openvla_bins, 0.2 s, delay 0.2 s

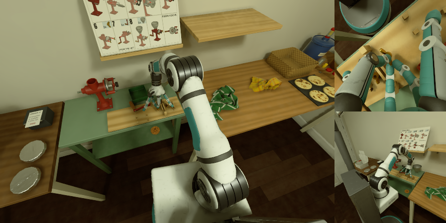R -66 -40 944, 0 85 52, -26 -50 82, 6, tips 0 -10 146, 95 -31 143, 7 9 146, -7 9 146, -96 -31 143. Base. Head -9 54. Camera 789, 0 -59 -81

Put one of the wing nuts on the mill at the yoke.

126 126 127 122 140 153 0 128 128 128 128 128 128 127 129 128 128 129 128 128 128 128 128 128 128 128 128
